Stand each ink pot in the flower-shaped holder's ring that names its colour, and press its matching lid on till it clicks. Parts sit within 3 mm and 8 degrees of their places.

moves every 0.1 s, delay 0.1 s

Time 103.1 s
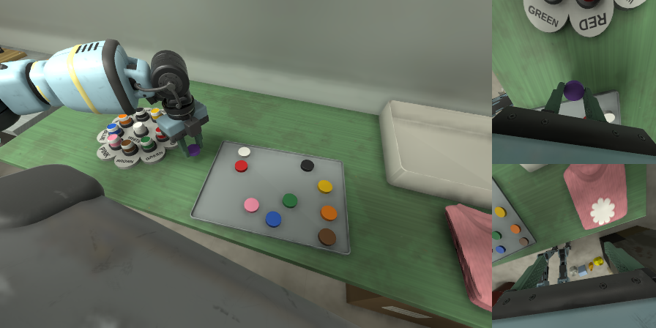C552 R600560264500600500591500458110e634521197 L460604346500600499567501574036e391543315 E525552

L464494542
L464494542
L465494542
L468495539
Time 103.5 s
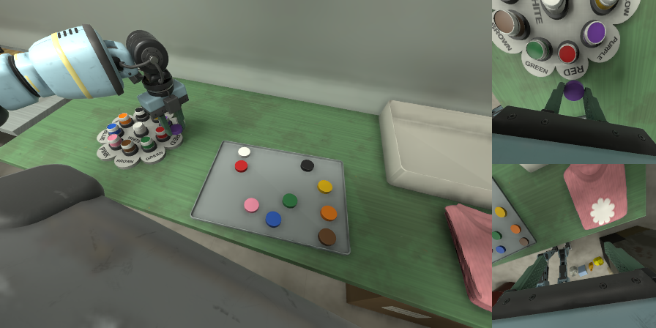C552 R600560264500600500591500458110e634521197 L444601364500600499567501574036e388543313 E525552

L471497535e506496505
L476501529
L482504521
L488505513
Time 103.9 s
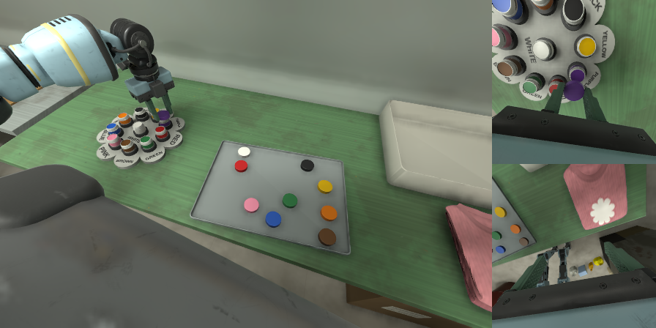C552 R600560264500600500591500458110e634521197 L432600377499600499567501574036e390541314 E525552

L494504507
hold
L500500501
hold
hold
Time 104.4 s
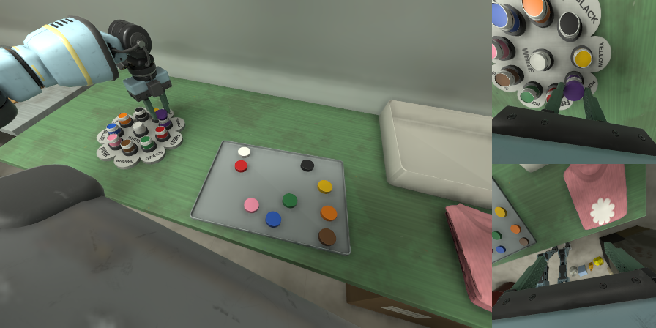C552 R600560264500600500591500458110e634521197 L430602380499600500567501574036e391542315 E525552

hold
L500502500
L500505500
L500507500
L500508501
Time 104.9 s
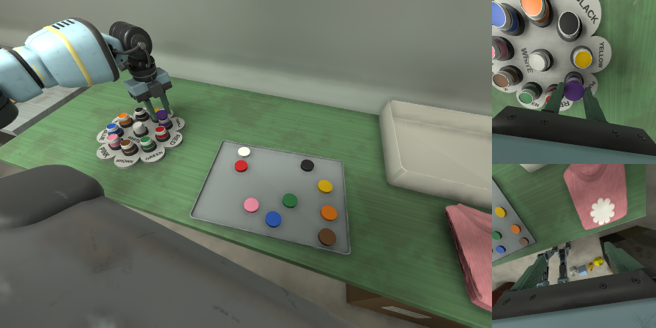C552 R600560264500600500591500458110e634521197 L430602380499600500567501574036e391542315 E525552

L500509500
L500510500
L500511500
L500511500
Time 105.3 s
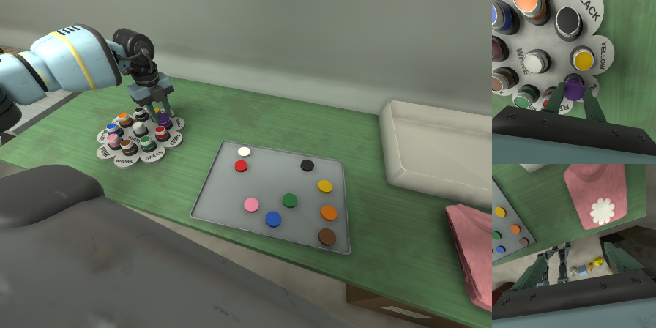C552 R600560264500600500591500458110e634521197 L430606381499600500567501574036e391543315 E525552

L500513500
L500515500
L500516500
hold
L500511500
L500506500
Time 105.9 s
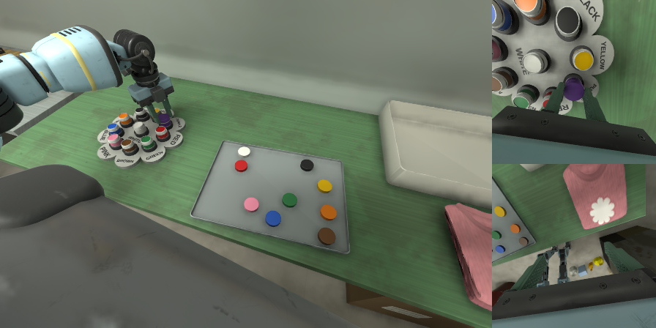C552 R600560265500600500591500458110e634521198 L430606381499600501567500574036e391544316 E525552

L500501500
L500497500
L500495500
L500495500
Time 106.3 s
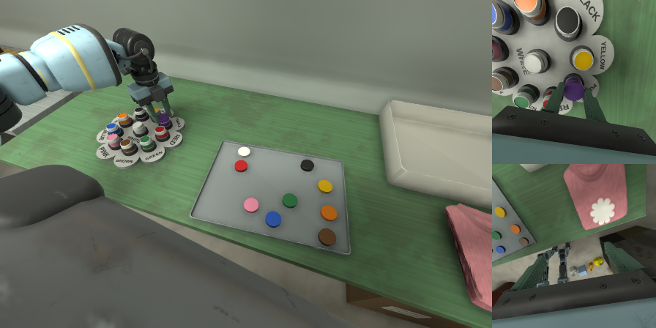C552 R600560264500600500591500458110e634521197 L430606380499600500567501574036e391543315 E525552

hold
hold
hold
L500498500
L500495500
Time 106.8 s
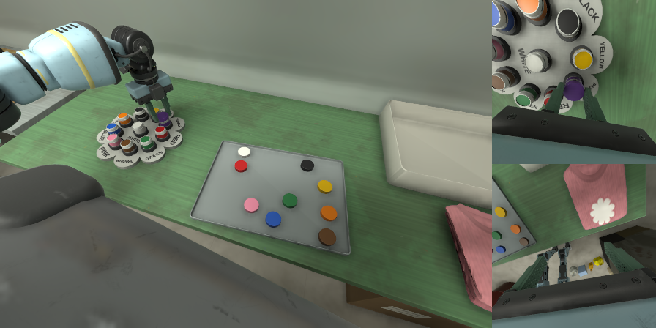C552 R600560264500600500591500458110e634521197 L430604380499600500567501574036e391543315 E525552

L500494500
L500495500
L500496500
L500497500
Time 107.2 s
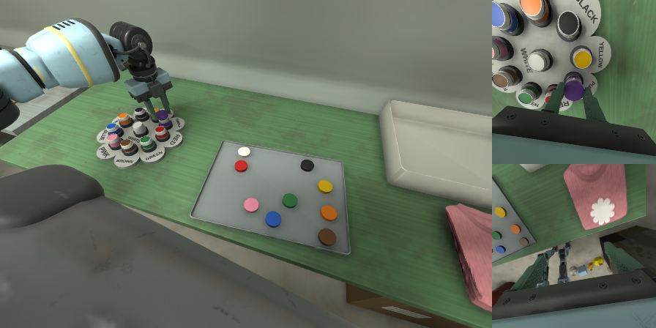C552 R600560264500600500591500458110e634521197 L430603380499600500567501574036e391543315 E525552

hold
hold
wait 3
L500503500
L500505499
